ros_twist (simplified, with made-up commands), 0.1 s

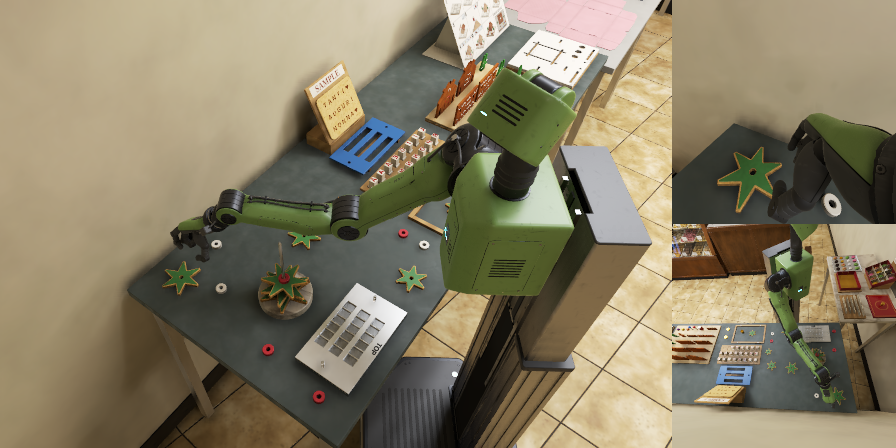R 736 -192 51, 20 31 -93, 84 -54 0, 31, tips 16 15 107, 16 79 108, 6 44 74, -10 40 66. Base. Camera 336 644 1159, 1 -65 -76, -100 -2 1

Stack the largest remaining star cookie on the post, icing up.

twist: {linear: {x: 0.000, y: 0.000, z: 0.000}, angular: {x: 0.00, y: 0.00, z: 0.00}}
gripper: {position: 0.032}
thumb: {thumb_x: 0.000, thumb_y: 0.000, thumb_z: 0.000}
index: {index_x: 0.000, index_y: 0.000, index_z: 0.000}
middle: {middle_x: 0.000, middle_y: 0.000, middle_z: 0.000}
ring: {ring_x: 0.000, ring_y: 0.000, ring_z: 0.000}
cmd_vel: {linear: {x: 0.000, y: 0.000}, angular: {z: 0.00}}
